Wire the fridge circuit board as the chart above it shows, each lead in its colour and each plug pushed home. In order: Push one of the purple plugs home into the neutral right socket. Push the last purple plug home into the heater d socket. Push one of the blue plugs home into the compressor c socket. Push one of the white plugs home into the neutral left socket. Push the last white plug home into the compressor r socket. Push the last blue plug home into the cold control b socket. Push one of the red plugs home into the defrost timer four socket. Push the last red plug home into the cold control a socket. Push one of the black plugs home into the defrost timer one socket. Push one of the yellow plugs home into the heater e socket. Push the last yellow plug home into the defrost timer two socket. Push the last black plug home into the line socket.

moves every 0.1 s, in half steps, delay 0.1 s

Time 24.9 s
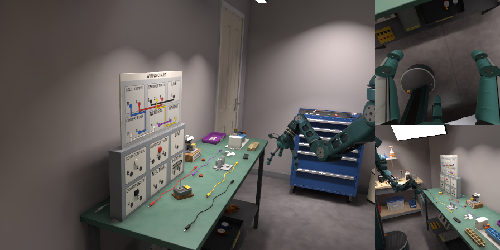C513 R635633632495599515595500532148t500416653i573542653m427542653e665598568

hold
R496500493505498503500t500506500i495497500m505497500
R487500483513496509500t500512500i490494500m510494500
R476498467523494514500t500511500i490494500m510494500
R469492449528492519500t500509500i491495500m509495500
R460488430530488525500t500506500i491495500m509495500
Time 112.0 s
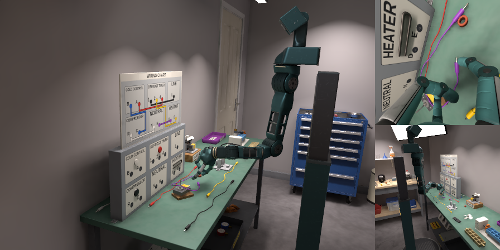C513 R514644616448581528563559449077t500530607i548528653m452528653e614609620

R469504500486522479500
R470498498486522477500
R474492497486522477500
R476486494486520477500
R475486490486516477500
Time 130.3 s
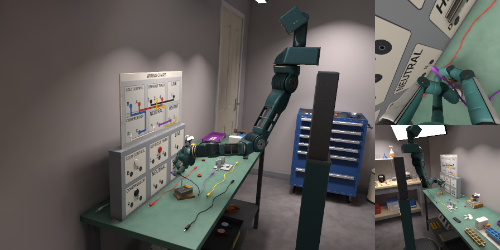C513 R485642594449583524576556468020t500530606i510506649m488507649e586597605

R482542496493498496500
R494522502
hold
hold
hold
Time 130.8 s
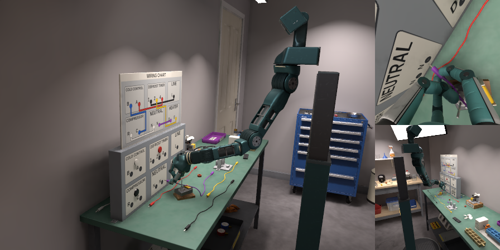C513 R483648593451584521578554467020t500530606i510506649m488507649e583595604

hold
hold
R500500500
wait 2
R495508505
R492518508500498500500
R491516506
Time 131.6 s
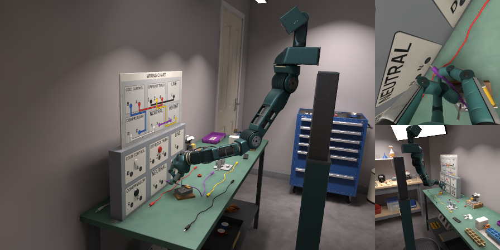C513 R482650594451584521578554467020t500530606i510506649m488507649e582594604

R490508503
R490502503
R492502502
R494502502
R494502502
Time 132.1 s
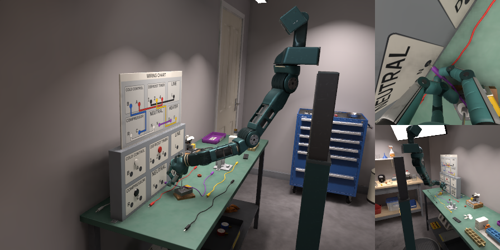C513 R480651594451584521578554468020t500530606i510506649m488507649e579593604

R494500502
R494498502
R497500503
R497500503
hold
